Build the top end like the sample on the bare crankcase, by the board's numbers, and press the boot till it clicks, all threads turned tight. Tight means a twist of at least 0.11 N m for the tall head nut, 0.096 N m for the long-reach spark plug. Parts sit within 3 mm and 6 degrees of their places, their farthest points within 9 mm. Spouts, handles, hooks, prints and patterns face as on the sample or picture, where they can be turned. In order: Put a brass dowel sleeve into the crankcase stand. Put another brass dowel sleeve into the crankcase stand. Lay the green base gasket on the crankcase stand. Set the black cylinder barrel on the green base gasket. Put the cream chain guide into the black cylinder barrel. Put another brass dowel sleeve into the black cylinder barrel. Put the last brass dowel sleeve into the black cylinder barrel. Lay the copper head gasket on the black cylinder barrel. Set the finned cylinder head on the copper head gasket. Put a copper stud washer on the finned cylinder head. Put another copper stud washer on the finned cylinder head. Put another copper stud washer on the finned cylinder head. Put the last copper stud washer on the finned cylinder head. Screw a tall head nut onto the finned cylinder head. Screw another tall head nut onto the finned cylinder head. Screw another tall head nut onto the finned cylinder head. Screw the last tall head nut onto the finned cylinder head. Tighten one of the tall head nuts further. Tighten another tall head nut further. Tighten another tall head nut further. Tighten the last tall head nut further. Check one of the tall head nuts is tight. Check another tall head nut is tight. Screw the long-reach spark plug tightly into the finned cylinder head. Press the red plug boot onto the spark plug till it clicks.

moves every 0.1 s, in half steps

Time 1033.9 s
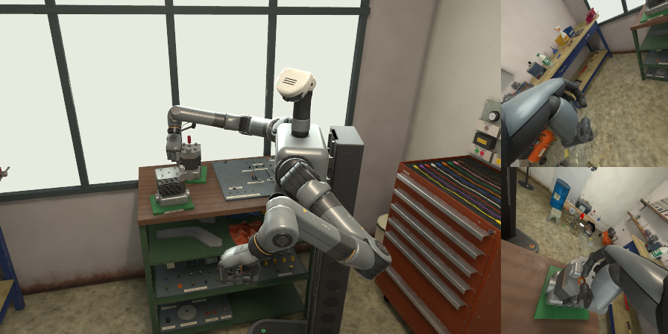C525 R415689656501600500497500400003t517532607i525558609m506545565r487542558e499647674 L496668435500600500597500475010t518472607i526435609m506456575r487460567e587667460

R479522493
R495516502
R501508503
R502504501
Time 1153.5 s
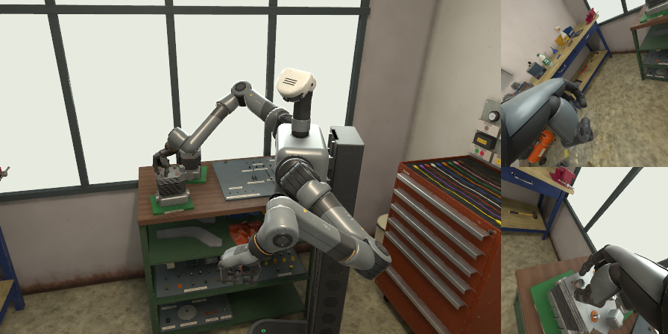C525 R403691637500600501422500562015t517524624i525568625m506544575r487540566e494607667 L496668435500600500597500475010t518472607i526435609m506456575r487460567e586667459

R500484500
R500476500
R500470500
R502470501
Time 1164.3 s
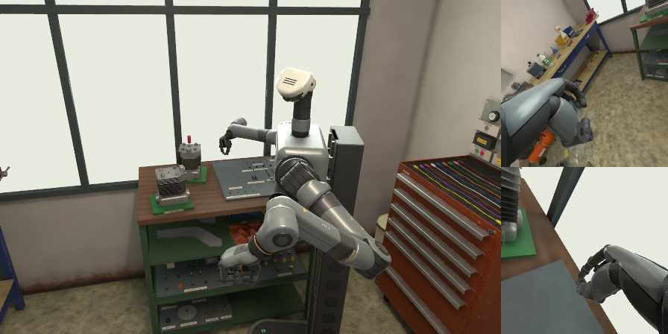C525 R466716763500600500433500574001t516535623i525560624m506545564r487542557e548666682 L496668435500600500597500475010t518472607i526435609m506456575r487460567e586667459

R496380494500496500500
R484388478500484500500
R464406450500468500500
R450428424498454499500
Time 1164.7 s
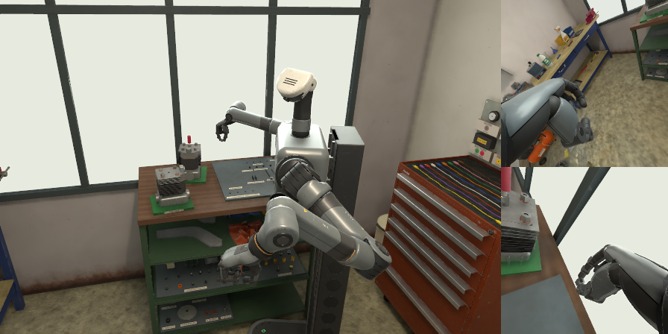C525 R463696757500600501424499565001t516535623i525560624m506545564r486542556e552657685 L496668435500600500597500475010t518472607i526435609m506456575r487460567e586667459

R439442407498444499500
R435458399498438499500
R431466398500438500500
R429474393500436500500
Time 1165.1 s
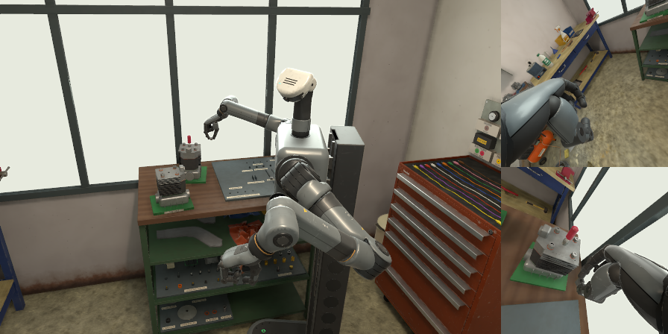C525 R448684733500600501402499521001t516535623i525560624m506545563r486543556e549655686 L496668435500600500597500475010t518472607i526435609m506456575r487460567e586667459

R429480393497436501500
R428482391497436501500
R429486391498438499500
R429488391498438499500
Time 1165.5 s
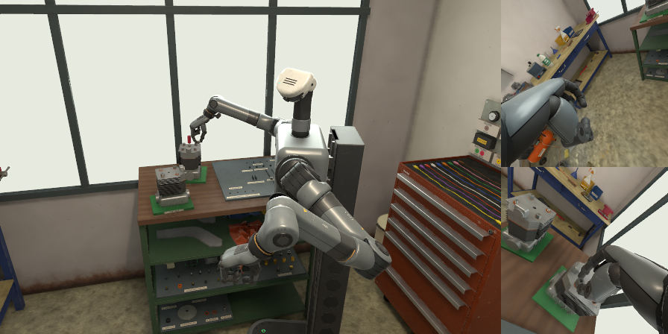C525 R433681710500600501403500475001t516535623i525560624m506545563r486543556e538654686 L496668435500600500597500475010t518472607i526435609m506456575r487460567e586667459

R429490391497438501500
R428492391497436501500
R429494391497438501500t504509498i499490497
R430494389497438501500
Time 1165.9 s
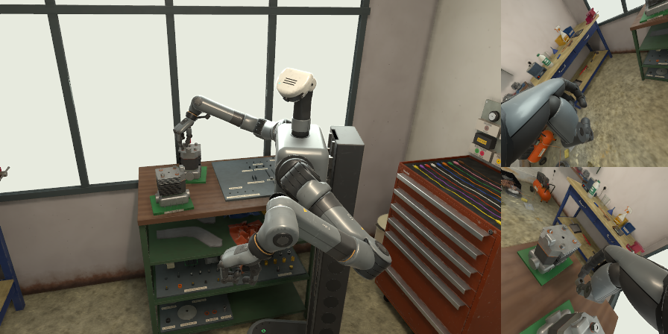C525 R418679686499600499426499433001t517535623i525560625m506545563r486543556e519654683 L496668435500600500597500475010t518472607i526435609m506456575r487460567e586667459

R432498390498438499500
R432502390498440499500
R432506390498440499500
R438516398500446500500
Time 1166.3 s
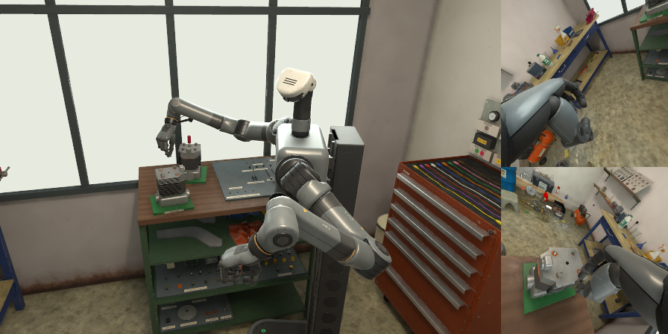C525 R405679665500600498458498409001t518535624i525560625m506545563r486543556e496652670 L496668435500600500597500475010t518472607i526435609m506456575r487460567e586667459

R447526414499458502500
R463530441499474502500
R483526471500488500500
R494520492
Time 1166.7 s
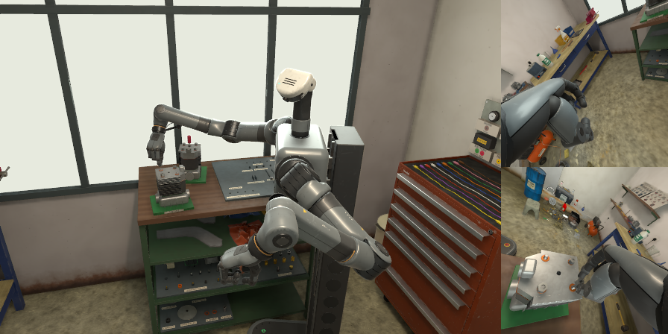C525 R396686651500600498480498402001t518535624i525560625m506545563r486543556e483649658 L496668435500600500597500475010t518472607i526435609m506456575r487460567e586667459

R498512499
R500506500499500502500
hold
hold
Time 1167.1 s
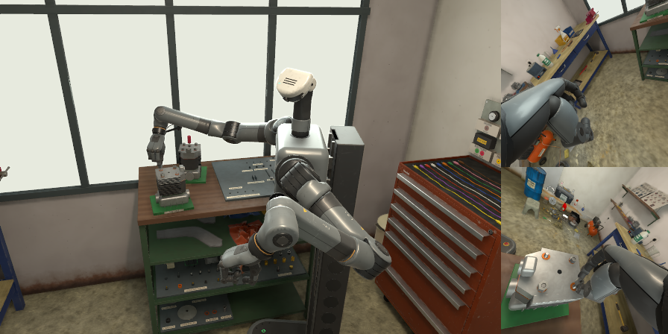C525 R396687651499600498480498402001t518535624i525560625m506545563r486543556e483650658 L496668435500600500597500475010t518472607i526435609m506456575r487460567e586667459

hold
hold
R499502502t502514495i499486494
R499506502t502516495i499485494
R499508502499500502500t503517494i499484493
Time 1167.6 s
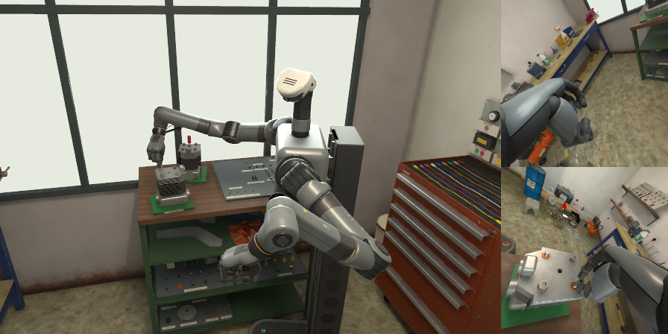C525 R396688651499600498479498402001t516535623i525559624m506545563r486543556e483650658 L496668435500600500597500475010t518472607i526435609m506456575r487460567e586667459

R499508502
R499508502
R500508500
R500508500
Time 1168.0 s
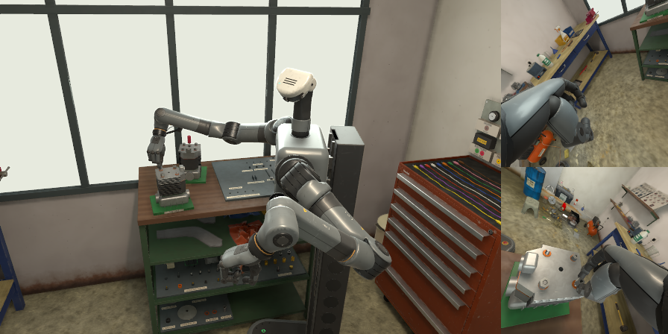C525 R396689652498600497479497402000t516535623i525559624m506545563r486543556e484650658 L496668435500600500597500475010t518472607i526435609m506456575r487460567e586667459

R500508500
R500508500
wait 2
R498500499
hold
